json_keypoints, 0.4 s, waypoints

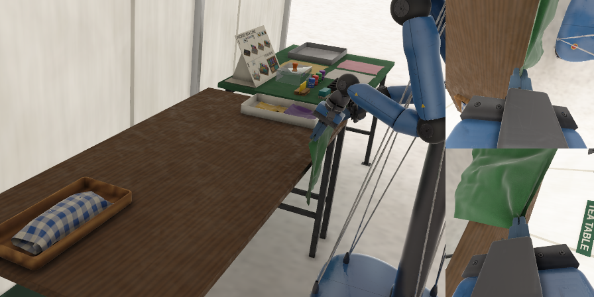R 294 -90 942, 68 61 -41, 12 46 88, 2. L 313 149 948, 37 -2 -93, -93 6 -37, 5. Base. Camera -31 1911 1632, 34 -85 -40, -92 -39 7
{"right": {"points": [212.3, -163.3, 991.1, 292.6, -95.5, 932.1, 295.2, -85.4, 951.2]}, "left": {"points": [268.5, 151.8, 1059.1, 301.8, 150.2, 943.1, 324.6, 148.7, 952.3]}, "base": [0.0, 0.0, 0.000]}

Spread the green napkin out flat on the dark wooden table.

{"right": {"points": [211.9, -163.6, 961.3, 292.2, -95.4, 903.0, 294.7, -86.2, 920.6]}, "left": {"points": [268.5, 151.2, 1030.2, 303.7, 149.6, 915.1, 322.5, 148.4, 922.6]}, "base": [-0.2, 0.0, 0.000]}
